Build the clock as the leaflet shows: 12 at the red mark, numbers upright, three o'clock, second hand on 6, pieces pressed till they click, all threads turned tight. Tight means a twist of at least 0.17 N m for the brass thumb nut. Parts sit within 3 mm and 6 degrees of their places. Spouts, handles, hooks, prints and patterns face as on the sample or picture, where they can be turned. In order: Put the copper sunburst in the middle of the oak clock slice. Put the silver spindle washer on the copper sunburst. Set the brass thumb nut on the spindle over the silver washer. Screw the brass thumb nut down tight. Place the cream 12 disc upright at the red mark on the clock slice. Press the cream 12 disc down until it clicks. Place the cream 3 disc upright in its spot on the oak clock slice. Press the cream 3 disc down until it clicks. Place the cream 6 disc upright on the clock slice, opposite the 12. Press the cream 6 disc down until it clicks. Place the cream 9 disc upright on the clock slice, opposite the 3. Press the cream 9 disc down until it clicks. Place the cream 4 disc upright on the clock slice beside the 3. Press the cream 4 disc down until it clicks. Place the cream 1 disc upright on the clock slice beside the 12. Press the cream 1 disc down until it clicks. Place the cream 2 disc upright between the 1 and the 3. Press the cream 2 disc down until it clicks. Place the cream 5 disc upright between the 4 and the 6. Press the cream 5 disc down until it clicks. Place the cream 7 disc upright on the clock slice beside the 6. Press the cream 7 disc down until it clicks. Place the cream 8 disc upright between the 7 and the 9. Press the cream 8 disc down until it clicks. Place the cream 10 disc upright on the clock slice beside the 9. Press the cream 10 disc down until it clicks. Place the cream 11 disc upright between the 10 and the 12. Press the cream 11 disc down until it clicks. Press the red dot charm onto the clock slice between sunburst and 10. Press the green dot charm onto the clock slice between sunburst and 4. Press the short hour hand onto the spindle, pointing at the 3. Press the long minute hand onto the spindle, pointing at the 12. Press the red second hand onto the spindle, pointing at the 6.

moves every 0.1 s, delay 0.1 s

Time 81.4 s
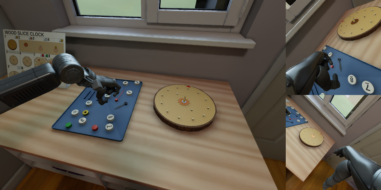C541 R595529273500600500504500600096t515488623i521606624m504606625r487607622l472604602e633542220 L457600351500600501439501420020t517477607i517429608m507456574r490460566l479461560e386559282 E503529

L438517493500495500500e471506465
L446520494500496500500
L460523495499497500500
L476523497
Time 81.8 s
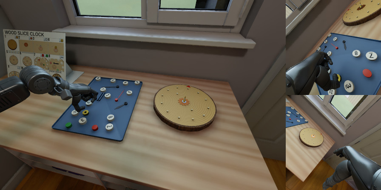C541 R595529273500600501504499600096t515488623i521606624m504606625r487607622l472604602e634542221 L433608349501600501445501416020t517477607i517429608m507456574r490460566l479461560e374562267 E503529

L489518498500499501500
L496510499
L500503499
hold
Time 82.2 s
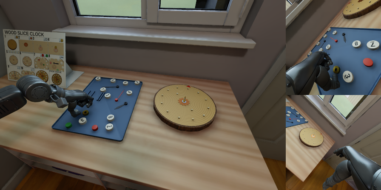C541 R595529273500600500504500600096t515488623i521606624m504606625r487607622l472604602e634542220 L428615348500600500446500416020t517477607i517429608m507456574r490460566l479461560e371564263 E503529

hold
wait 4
L501500500
hold
hold
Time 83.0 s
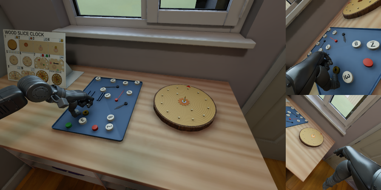C541 R595529273500600500504500600096t515488623i521606624m504606625r487607622l472604602e634542221 L429615348500600500446500416020t517477607i517429608m507456574r490460566l479461560e372564264 E503529

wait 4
L500499499
L500500499
L500503498
L500506498
L500508499
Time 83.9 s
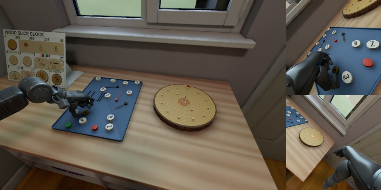C541 R595529273500600500504500600096t515488623i521606624m504606625r487607622l472604602e633542221 L429616348500600500446500416020t517477607i517429608m507456574r490460566l479461560e372565264 E503529

L500508500
L499505500
L499502499
hold
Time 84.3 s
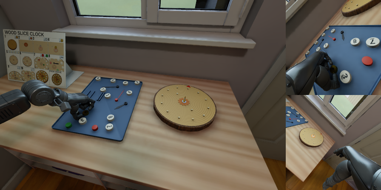C541 R595529273500600500504500600096t515488623i521606624m504606625r487607622l472604602e634542220 L429619348500600500446500416020t517477607i517429608m507456574r490460566l479461560e372566264 E503529

hold
L500499499t500497500i500503500
Lt500495500i500505500
Li500505500
Lt500497500i501505500
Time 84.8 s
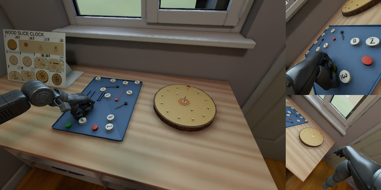C541 R595529273500600500504500600096t515488623i521606624m504606625r487607622l472604602e634542220 L429619348500600500446500416015t517474607i517432608m507456574r490460566l479461560e372566263 E503529

Lt500501500i500501500
Lt500501499i501503499r500500499l500500499
Lt500497498i501504497m500500497r500500497l500500497
Lt500495498i501506497l501500497
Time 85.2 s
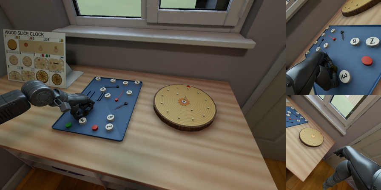C541 R595529273500600500504500600096t515488623i521606624m504606625r487607622l472604602e634542220 L429619348500600500446500416013t517474606i518435608m507456573r490460565l478461559e372566263 E503529

Lm500500497r500500497
Lt501494498i501506498m500500497r500500497l501499497
Lm500500497
Lm500500497r500500497
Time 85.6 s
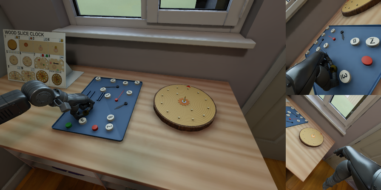C541 R595529273500600500504500600096t515488623i521606624m504606625r487607622l472604602e634542220 L429619348500600500446500416012t518472606i518435607m507456570r490460562l479460556e372566263 E503529

Lt500495498i501507498m500500497r500500497l500500498
hold
Lm500500497r500499497l500500498
hold
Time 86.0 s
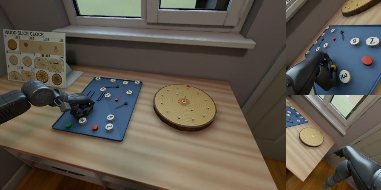C541 R595529273500600500504500600096t515488623i521606624m504606625r487607622l472604602e634542221 L429619348500600500446500416011t518472606i518435608m507456566r491460558l479460553e372566263 E503529

hold
L500497499t500493497i501509496m500499498r499499499l500499499
L500495499t500492497i501510496
L500487500t501492497r499499499
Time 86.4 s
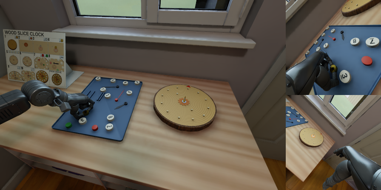C541 R595529273500600500504500600096t515488623i521606624m504606625r487607622l472604602e634542220 L429618348500600500446500416012t517472606i517435608m507455563r490458557l478459552e372566263 E503529

L500479500r500498499l500499499
L500469499
L500462499e500486501
L499457499
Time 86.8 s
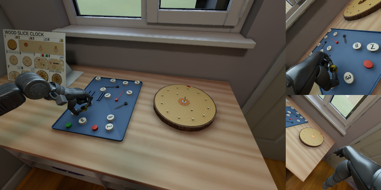C541 R595529273500600500504500600096t515488623i521606624m504606625r487607622l472604602e634542220 L429609348500600500446500416012t518472607i517435608m507455563r490457556l478458551e372564263 E503529

L500458499
L500465499
L500474500
L499484500
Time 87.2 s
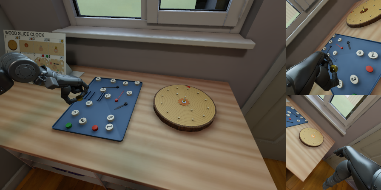C541 R595529273500600500504500600096t515488623i521606624m504606625r487607622l472604602e634542221 L429594348500600500446500416012t518472607i517435608m507455563r490457556l478458551e372559265 E503529

L500491499
hold
L500498499
hold
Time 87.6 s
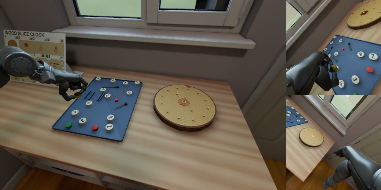C541 R595529273500600500504500600096t515488623i521606624m504606625r487607622l472604602e634542221 L429591348500600500446500416012t518472607i517435608m507455563r490457556l478458551e372558265 E503529

hold
B500500497
B501501489
B503503476
B504505463
B506506452
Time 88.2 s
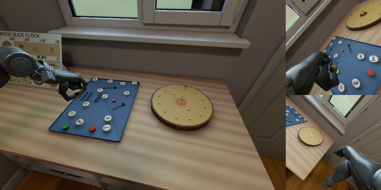C541 R595529273500600501504499600096t515488623i521606624m504606625r487607622l472604602e633542221 L429591348500600500446500416012t518472607i517435608m507455563r490457556l478458551e372558265 E503529

B507507442
B508508434
B508508427
B509508424
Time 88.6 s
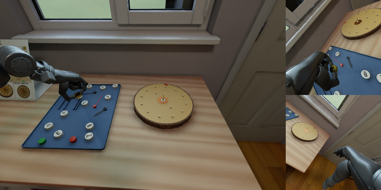C541 R595529273500600500504500600096t515488623i521606624m504606625r487607622l472604602e634542221 L429591348500600500446500416012t518472607i517435608m507455563r490457556l478458551e372558265 E503529

B509509423
B509509422
B508509425
B508508430
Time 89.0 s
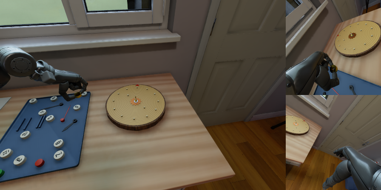C541 R595529273500600500504500600096t515488623i521606624m504606625r487607622l472604602e634542220 L429591348500600500446500416012t518472607i517435608m507455563r490457556l478458551e372558265 E503529

B507507436
B506506446
B505506455
B504504467
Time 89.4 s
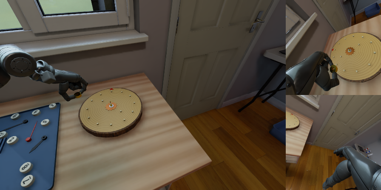C541 R595529273500600501504500600096t515488623i521606624m504606625r487607622l472604602e634542220 L429592348500600500446500416012t518472607i517435608m507455563r490457556l478458551e372558265 E503529

B503502479
hold
hold
L500498499500500499500
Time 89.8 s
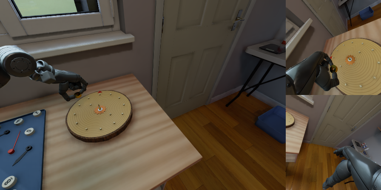C541 R595529273500600501504499600096t515488623i521606624m504606625r487607622l472604602e634542220 L429592348500600500446500416012t518472607i517435608m507455563r490457556l478458551e372558265 E503529

hold
L499499499
hold
hold
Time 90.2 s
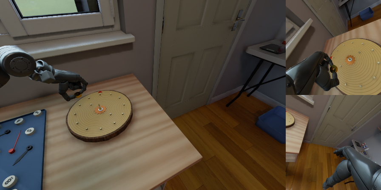C541 R595529273500600500504500600096t515488623i521606624m504606625r487607622l472604602e634542221 L429591348501600500446500416012t518472607i517435608m507455563r490457556l478458551e372558265 E503529

hold
L500497499
L500494499
L501490499500497501500
L502487499500492501500
L505490499500481500500
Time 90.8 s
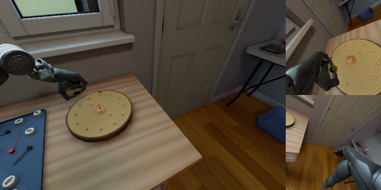C541 R595529273500600500504500600096t515488623i521606624m504606625r487607622l472604602e634542221 L429590348500600500447500415012t518472607i517435608m507455563r490457556l478458551e373557265 E503529

L508495499500470500500
L510500498500462500500
L511500499501457500500
L512501499501454500500e521491526
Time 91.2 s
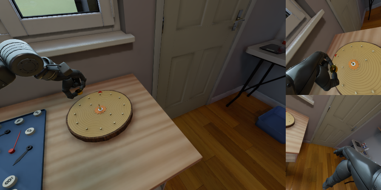C541 R595529273500600500504500600096t515488623i521606624m504606625r487607622l472604602e634542221 L432588348500600500490500401012t518472607i517435608m507455563r490457556l478458551e376555270 E503529

L512501499500453500500e527490531
L512501499500453500500e533492534
L511502499500453500500e538495535
L512503498500453500500e540488532
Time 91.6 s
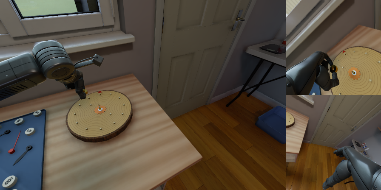C541 R595529273500600500504500600096t515488623i521606624m504606625r487607622l472604602e633542221 L436588348500600500546500411012t518472607i517435608m507455563r490457556l478458551e384552279 E503529

L512504498499454500500e541477527
L511504498499454500500e543471523
L511504499500453501500e546471520
L511506499500453501500e546474516
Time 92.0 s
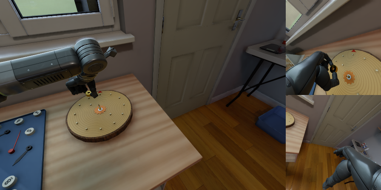C541 R595529273500600500504500600096t515488623i521606624m504606625r487607622l472604602e633542220 L441590348500600500591500458012t518472607i517435608m507455563r490457556l478458551e400545291 E503529

L510508499500454500500e545478513
L509511498500457500500e541485510
L508514499500464500500e536492508
L505518499500475499500e525498506
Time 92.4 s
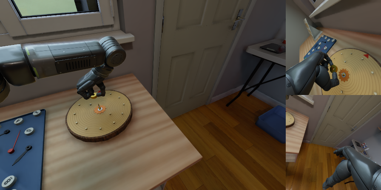C541 R594529273500600500504500600096t515488623i521606624m504606625r487607622l472604602e633542220 L446594347499600500598501521012t518472607i517435608m507455563r490457556l478458551e418535296 E503529

L503519499501485499500e515502504
L500514499e508504504
L499507499500498500500
hold
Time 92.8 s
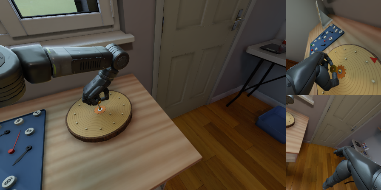C541 R594529273500600501504499600096t515488623i521606624m504606625r487607622l472604602e633542220 L448601347500600500589500545012t518472607i517435608m507455563r490457556l478458551e425536298 E503529

L500500499
hold
hold
hold
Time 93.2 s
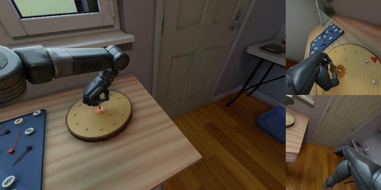C541 R594529273500600500504500600096t515488623i521606624m504606625r487607622l472604602e633542220 L448602347500600500589500546012t518472607i517435608m507455563r490457556l478458551e426536299 E503529

hold
hold
L498499499
hold
hold
L499499499
Li502510495
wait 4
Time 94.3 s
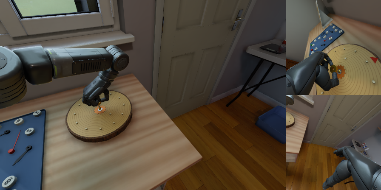C541 R594529273500600500504500600096t515488623i521606624m504606625r487607622l472604602e633542220 L447602347500600500589500546012t518472607i518435608m507455563r490457556l478458551e425536299 E503529

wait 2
L499500498501500499500
L499502498
L499504499
L499509500
L499513499
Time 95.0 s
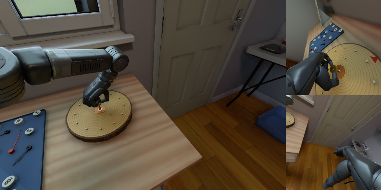C541 R594529273500600500504500600096t515488623i521606624m504606625r487607622l472604602e633542220 L448604347501600501589499545012t518472607i518435608m507455563r490457556l478458551e425537299 E503529

L499511499
L499506499
hold
L499500499
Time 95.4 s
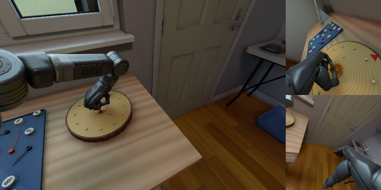C541 R594529273500600500504500600096t515488623i521606624m504606625r487607622l472604602e633542220 L448608347500600500589499546012t518472607i518435608m507455563r490457556l478458551e425539299 E503529

hold
hold
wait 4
L499500500499500500500
L499501500
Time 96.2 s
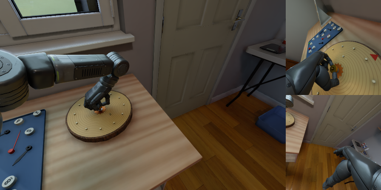C541 R594529273500600500504500600096t515488623i521606624m504606625r487607622l472604602e633542220 L447608347500600500589499546012t518472607i518435608m507455563r490457556l478458551e425539299 E503529

L500502499
L500503499
L500503499
L499503499
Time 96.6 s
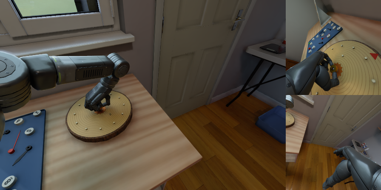C541 R594529273500600500504500600096t515488623i521606624m504606625r487607622l472604602e633542220 L448610347500600499589500546012t518472607i518435608m507455563r490457556l478458551e425540300 E503529

L499502499
L499501499
hold
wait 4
L499501499500504500500
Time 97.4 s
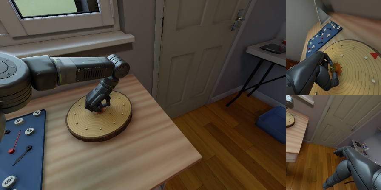C541 R594529273500600500504500600096t515488623i521606624m504606625r487607622l472604602e633542220 L448611347500600500589500546012t518472607i518435608m507455563r490457556l478458551e425541300 E503529

L499501499500511500500
L498500499500524500500e490490495
L498500499500538500500
L497500499500549500500e476483489
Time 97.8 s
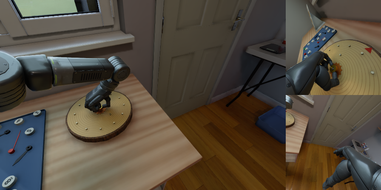C541 R594530273500600500504500600096t515488623i521606624m504606625r487607622l472604602e633542221 L447611347500600500597500524012t518472606i518435608m507455563r490457556l478458551e423539299 E503529

L497501500500554500500
L497501500500555500500e464485482
L497501500500556499500e457494479
L497501500499556500500e453506477
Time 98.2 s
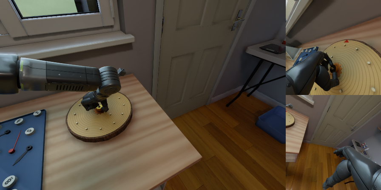C541 R594530273500600500504500600096t515488623i521606624m504606625r487607622l472604602e633542221 L447611348500600500586500450012t518472606i518435608m507455563r490457556l478458551e411533293 E503529

L497501500500556500500
L498501500500555500500
L498501500500553500500
L498501500500550500500e467516476
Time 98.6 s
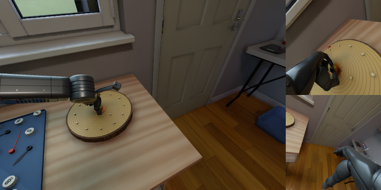C541 R594530273500600500504500600096t515488623i521606624m504606625r487607622l472604602e633542221 L447611348499600500525500403012t518472606i518435608m507455563r490457556l478458551e393535283 E503529

L498501500500545499500
L498501500499541499500
L498501500499538499500
L499501500500535500500
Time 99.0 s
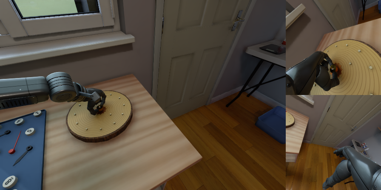C541 R595530273500600500504500600096t515488623i521606624m504606625r487607622l472604602e633542221 L447611349499600500457499410012t518472606i518435608m507455563r490457556l478458551e381541274 E503529

L499501500500534500500
L499501500500534499500
L499501500499535499500
L499501500499537500500
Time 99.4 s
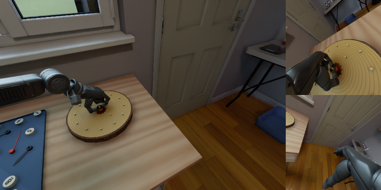C541 R595530273500600500504500600096t515488623i521606624m504606625r487607622l472604602e633542221 L447611349499600501423500436012t518472606i518435608m507455563r490457556l478458551e381546275 E503529

L499501500499542500500
L499501500499549500500
L499501500499553499500e534514531
L500501499499556499500
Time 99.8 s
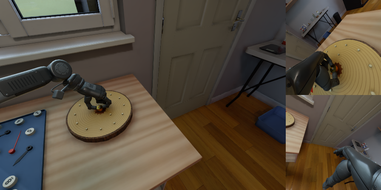C541 R595530273500600501504499600096t515488623i521606624m504606625r487607622l472604602e633542221 L447611350499600501400499502012t518472606i518435608m507455563r490457556l478458551e389555285 E503529

L500501499499557500500
L500501499499556500500e557505532
L499501498499554500500
L499500498499549500500
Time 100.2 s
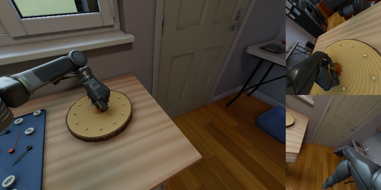C541 R594529273500600500504500600096t515488623i521606624m504606625r487607622l472604602e633542221 L448611349501600501431500573012t518472606i518435608m507455563r490457556l478458551e410557297 E503529

L499500499499537501500
L498500499499522501500
L498500499500510500500
hold
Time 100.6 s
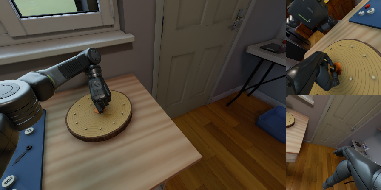C541 R594529273500600501504499600096t515488623i521606624m504606625r487607622l472604602e633541221 L448611349500600501461500592012t518472606i518435608m507455563r490457556l478458551e420557301 E503529

hold
Lt500493498i502510496
L498499500t500497499i501505498
Lt500501500i500500501
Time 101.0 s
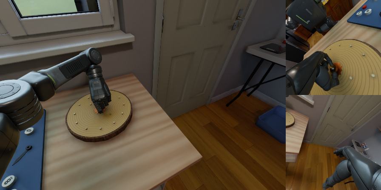C541 R594529273500600501504499600096t515488623i521606624m504606625r487607622l472604602e633541221 L448611349501600501463500593012t518472606i518435608m507455563r490457556l478458551e421557301 E503529

L498498500i500499500
L499498499499496500500t500502500i500499500
L499498498499489500500t500503500i500499499e493497498
L498499498500475500500t500504500i500497499
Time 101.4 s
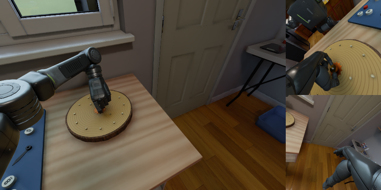C541 R594529273500600500504500600096t515488623i521606624m504606625r487607622l472604602e633542220 L448611348500600500457500590015t518474606i517433608m507455563r490457556l478458551e420557300 E503529

L498499499500462500500
L498499500500451500500t499502500i499497500m500501503r500502502l500501502e452500481
L498499500500446499500m500501507r500501504l500501503
L498498499500443499500m500502507r500502507l501502506e445495469
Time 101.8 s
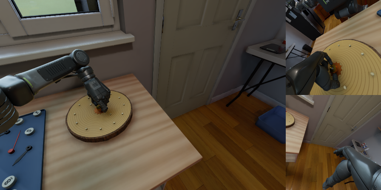C541 R594529273500600500504500600096t515488623i521606624m504606625r487607622l472604602e633542220 L448611349499600500417499556019t517477606i517429607m507456564r490458557l478459552e407557296 E503529

L498498499500443499500m500500506l500501504
L498498499501444499500m500500505r500500504e458489467
L498499499501445499500r500500502l500500502
L499498499501451499500r500500502e477478475
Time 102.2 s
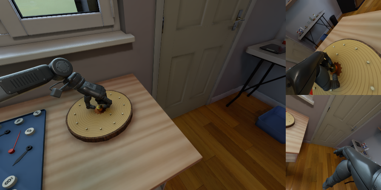C541 R595529273500600500504500600096t515488623i521606624m504606625r487607622l472604602e634542220 L447611349499600500404499471019t517477606i517429608m507457573r490459563l478460557e384552280 E503529

L499499499500458499500
L499499499500462499500r500500502l501500501
L500499499500464499500r500501501l501500501e499476493
L499498498501466500500r500501501e501483496
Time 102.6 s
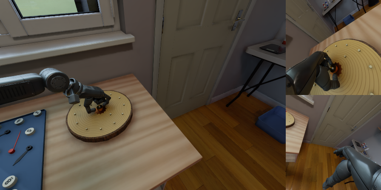C541 R595529273500600500504500600096t515488623i521606624m504606625r487607622l472604602e634542221 L447611349500600500434499425019t517477606i517429608m507457574r490459565l479460558e381543274 E503529

L499499498500467500500l500501501e501497500
L499499498500464500500e501511504
L499499499500458500500e505517510
L499498500501453500500
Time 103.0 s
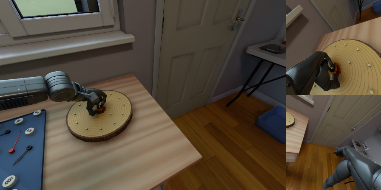C541 R595530273500600500504500600096t515488623i521606624m504606625r487607622l472604602e633542221 L447611348499600499472499404019t517477606i517429608m507457574r490460566l479461559e381543275 E503529

L500499499501448500500
L500498499501445500500e534494529
L500498498500443501500
L500499498500443501500e544494530
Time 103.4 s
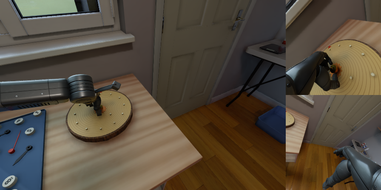C541 R595529273500600501504499600096t515488623i521606624m504606625r487607622l472604602e633542221 L446611348501600500543500410019t517477606i517429608m507457574r490460566l478461559e389545283 E503529

L501500498499443500500e547495528
L501499498499444500500
L501499498499443500500e545500521
L501500498499444501500e545494516
